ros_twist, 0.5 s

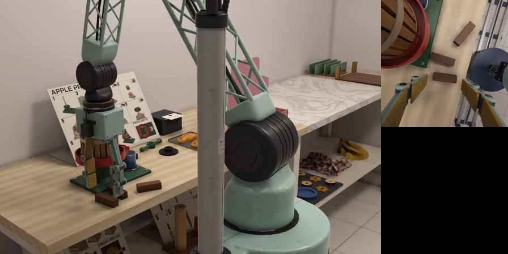R 522 118 64, 0 0 -100, -98 -19 0, 100. Base. Camera -640 832 683, 70 -64 -31, -68 -73 -1

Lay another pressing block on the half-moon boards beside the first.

twist: {linear: {x: -0.001, y: 0.000, z: -0.062}, angular: {x: 0.00, y: 0.00, z: 0.00}}
gripper: {position: 0.100}
cmd_vel: {linear: {x: 0.000, y: 0.000}, angular: {z: 0.000}}
